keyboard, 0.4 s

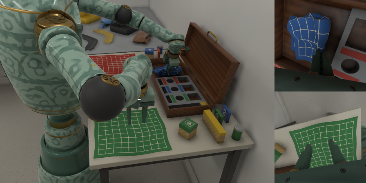R 6 584 683, 0 100 0, -99 0 -17, 41. L 185 682 1221, -6 94 33, 18 34 -92, 3. Base. Camera 1537, 1 56 83, 100 -1 0

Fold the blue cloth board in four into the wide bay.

L> d2 f8 s10 i2 x3
